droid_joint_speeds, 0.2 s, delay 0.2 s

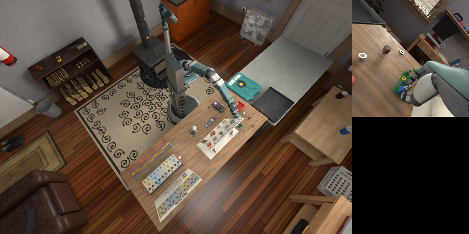R joints 79 60 63 19 -2, 222 -725 39, -2 -1 -100, 23 -97 0, 14, tips 15 27 124, 16 67 125, 6 43 74. Torso joints 640. Base. Camera -539 -1037 1551, 14 40 -90, 88 -48 -7

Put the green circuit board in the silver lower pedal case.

[0.00, 0.02, -0.02, 0.00, 0.00, 0.85, 0.000, 0.000, 0.000, 0.000, 0.000, 0.000, 0.000, 0.000, 0.000, 0.000, 0.000, 0.000, 0.00]
